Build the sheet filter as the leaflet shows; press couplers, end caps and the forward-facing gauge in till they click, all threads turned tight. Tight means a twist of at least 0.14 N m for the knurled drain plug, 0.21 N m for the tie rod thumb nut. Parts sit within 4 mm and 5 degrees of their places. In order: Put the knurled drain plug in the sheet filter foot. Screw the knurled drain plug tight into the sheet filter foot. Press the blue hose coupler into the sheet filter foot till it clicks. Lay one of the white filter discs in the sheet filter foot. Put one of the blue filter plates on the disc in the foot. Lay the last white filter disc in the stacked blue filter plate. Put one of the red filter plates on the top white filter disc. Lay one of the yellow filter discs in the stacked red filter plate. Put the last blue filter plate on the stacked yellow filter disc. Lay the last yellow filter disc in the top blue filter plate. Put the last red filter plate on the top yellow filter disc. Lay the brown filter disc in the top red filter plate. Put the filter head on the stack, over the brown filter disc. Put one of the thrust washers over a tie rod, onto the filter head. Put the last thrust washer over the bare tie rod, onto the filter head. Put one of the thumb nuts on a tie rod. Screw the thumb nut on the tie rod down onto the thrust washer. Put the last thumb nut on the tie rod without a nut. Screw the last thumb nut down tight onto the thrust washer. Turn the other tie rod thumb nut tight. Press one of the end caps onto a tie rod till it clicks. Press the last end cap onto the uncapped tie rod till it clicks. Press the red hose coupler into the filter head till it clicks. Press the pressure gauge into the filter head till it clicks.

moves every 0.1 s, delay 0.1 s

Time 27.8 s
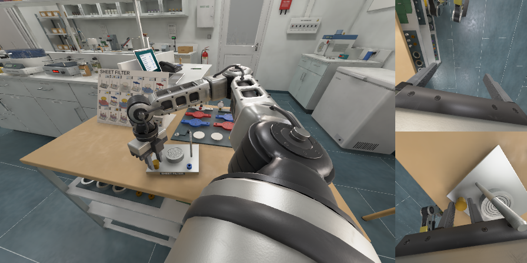C536 R458598327500600500562500579025e526533350 L388517220500600500453500412110e408495159 E438536

R500500500500550500500
R500500500500551500500e501497500
R500500500500551500500
R500500500500552500500
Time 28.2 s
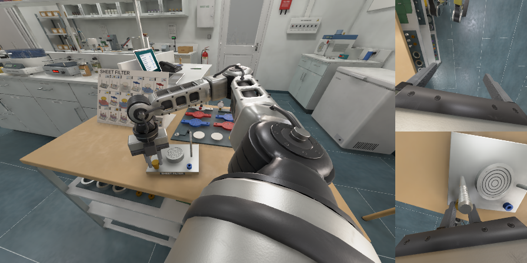C536 R458597327500600500597500525025e526533350 L388517220500600500453500412110e408495160 E438536

R500500500500552500500
R500500500500552500500
R500500500500552500500
R501500500500548500500e499497499
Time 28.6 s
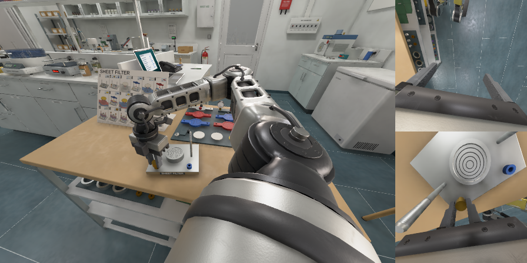C536 R458597327500600500587500450025e526533350 L388517220500600500453500412110e408495160 E438536

R501500500500530500500
R501500500500511500500
hold
hold
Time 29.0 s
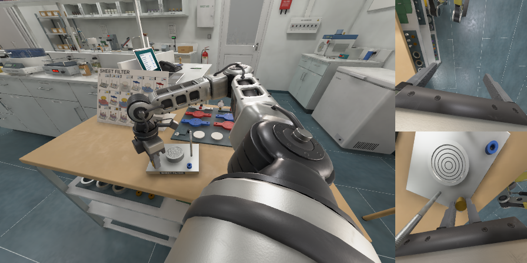C536 R458597327500600500563500422025e526532350 L388516220500600500453500412110e408495160 E438536

R501500500500478500510
R501500500500457500508
R500500500500449500500
R499500500500448500500
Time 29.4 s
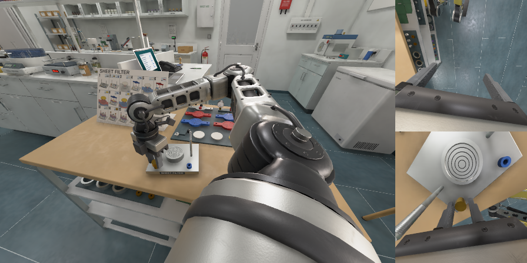C536 R459597327500600500588500453033e526532350 L388516220500600500453500412110e408495160 E438536

R500500500500448500500e499498500
R500500500500448500500
R500500500500448501500
R500500500500449500500
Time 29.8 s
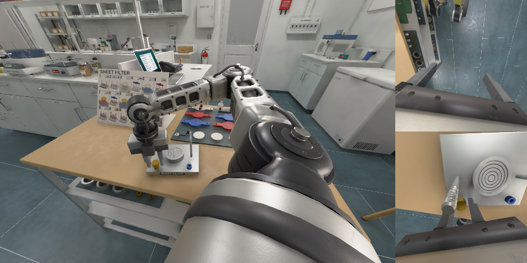C536 R458598327500600500596500528033e526533350 L388517220500600500453500412110e408495160 E438536

R500499500500449500500
R500500500500452500500e501497500
R500500500500469500500
hold
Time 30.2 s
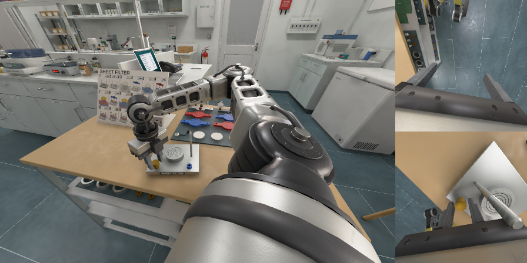C536 R459597327500600500552500585033e526532350 L388517220500600500453500412110e408495160 E438536

hold
hold
R500501500500521500467
R500501500500543500500
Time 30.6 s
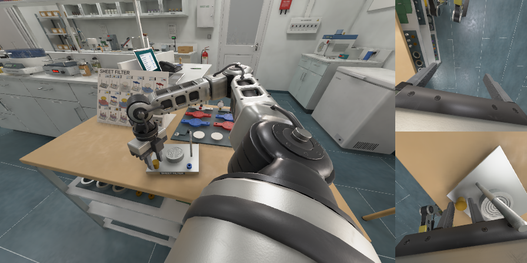C536 R458597327500600500554500584033e526532350 L388517220500600500453500412110e408495160 E438536

R500500500500551500500
R500500500500552500500
R500500500500552500500
R500500500500552500500e501496500
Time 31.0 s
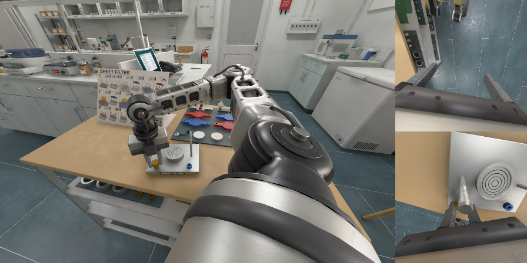C536 R458597327500600500597500525024e526533350 L388517220500600500453500412110e408495160 E438536

R500500500500552500500
R500500500501551500500
R500500500500551500500
R501500500500548500500
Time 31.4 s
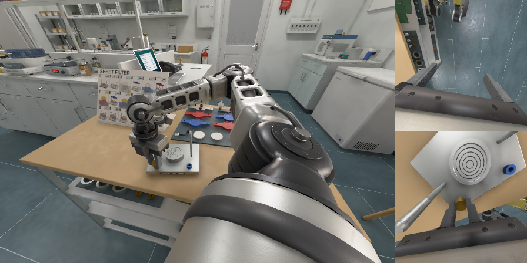C536 R458597327500600500587500451024e526532350 L388517220500600500453500412110e408495160 E438536

R501500500500531500500
hold
R501500500500502500500
hold
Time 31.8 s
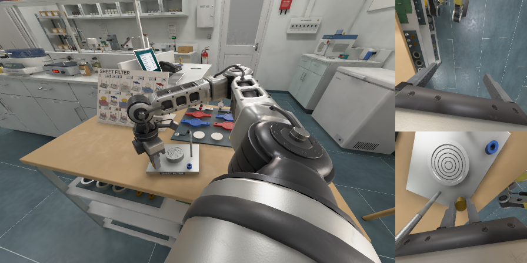C536 R458597327500600500563500423024e526533350 L388517220500600500453500412110e408495160 E438536

hold
R501500500500478500510
R501500500500457500508e498498499
R500500500500448500500
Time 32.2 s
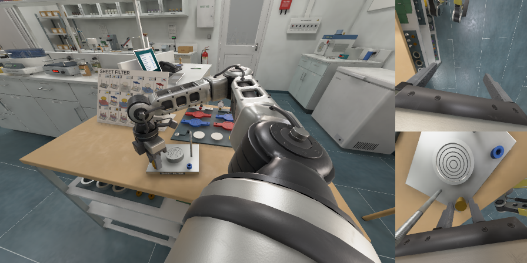C536 R459597327500600500578500437034e526533350 L388517220500600500453500412110e408495160 E438536

R499499500500448500500
R500500500500448500500
R501501500500448500500
R500500500500448500500e499498500
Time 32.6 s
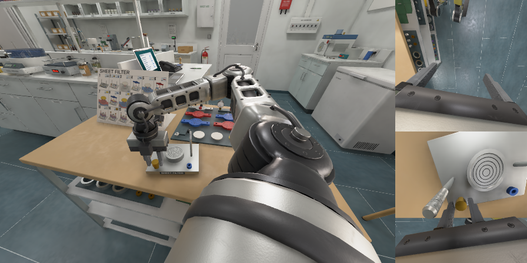C536 R459597327500600500600500509032e526533350 L388516220500600500453500412110e408495160 E438536

R500499500500449500500
R500500500500449501500
R500501500500452500500
R500500500500469500500
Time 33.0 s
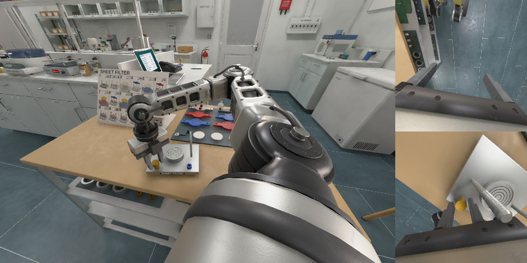C536 R459598327500600500566500575032e526533350 L388517220500600500453500412110e408495160 E438536

hold
hold
hold
R500500500500521500468e501496500
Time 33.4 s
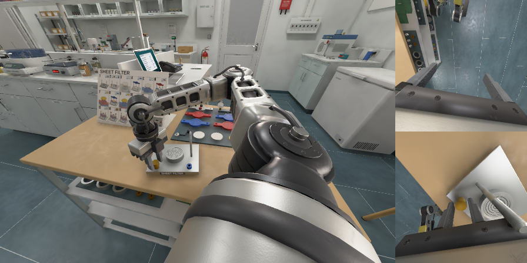C536 R459598327500600500551500586032e526533350 L388517220500600500453500412110e408495160 E438536

R500500500500543500500
R500500500500551500500
R500500500500551500500
R500500500500552500500
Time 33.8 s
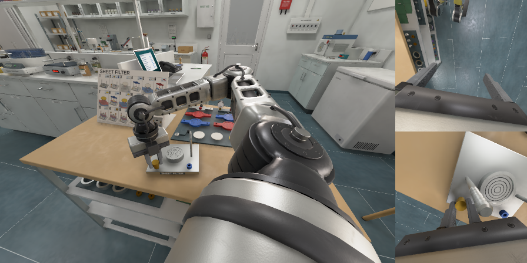C536 R459598327500600500590500543024e526533350 L388517220500600500453500412110e408495160 E438536

R500500500500552500500
R500500501500552500500e498497499
R500500501500552500500
R501500501500552500500
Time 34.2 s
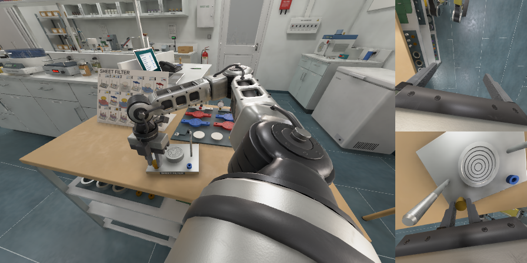C536 R458597327500600500591500459024e526532350 L388516220500600500453500412110e408495160 E438536

R501500500500548500500
R501500500500530499500
R501500500500511499500
hold
